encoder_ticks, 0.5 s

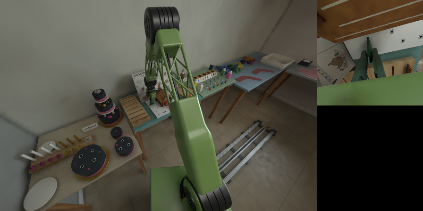R joints -16 45 111 0 25 78, 783 208 908, 0 0 -100, -88 -47 0, 15. Torso joints 710. Base. Camera 21 189 1633, 70 -5 -71, -7 -100 0
1866,2556,3306,2045,2330,2939,15,710,0,0,2048

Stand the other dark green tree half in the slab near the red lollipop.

1866,2542,3303,2045,2347,2939,16,710,0,0,2048
